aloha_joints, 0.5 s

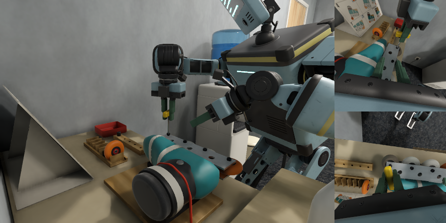R joints 119 8 -83 77 -90 98 -153, 531 9 165, -1 0 -100, -68 73 1, 15. L joints 78 60 -48 129 -104 53 4, 486 143 183, 44 -69 -58, -84 -54 1, 31. Torso joints 392. Base. Camera 770 632 357, -34 -91 -25, -94 35 1
[1.369, 1.040, -0.829, 2.247, -1.807, 0.918, 0.068, 0.28, 2.078, 0.133, -1.444, 1.350, -1.568, 1.704, -2.676, 0.14, 0.392, 0.000, 0.000, 0.000]

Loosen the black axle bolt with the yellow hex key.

[1.369, 1.039, -0.830, 2.248, -1.809, 0.918, 0.068, 0.28, 2.091, 0.132, -1.438, 1.348, -1.563, 1.717, -2.320, 0.00, 0.392, 0.000, 0.000, 0.000]
